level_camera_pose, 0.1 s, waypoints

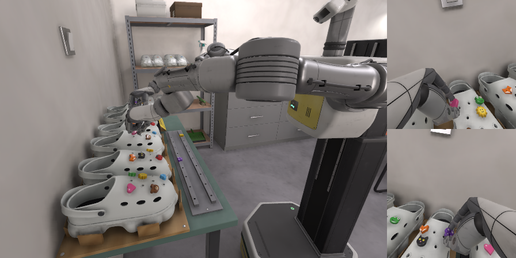R -282 287 890, -15 87 -47, -95 -27 -18, 6, tips 16 36 134, 17 67 135, 7 48 68, -11 46 61. L -223 287 669, -37 87 33, 91 28 30, 7, tips 16 -35 134, 17 -68 136, 7 -48 71, -11 -45 63. Camera 430, 0 39 92, 100 1 0
R430572473485587453405473482006t500500500i500500500m500500500r500500500 L444572417463587533591528530007t500500500i500500500m500500500r500500500

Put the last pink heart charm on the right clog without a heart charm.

R429573472485587453405474482000t501509498i502490497r500499501 L443573418463587533592527530000t500495499i501505499m500500501
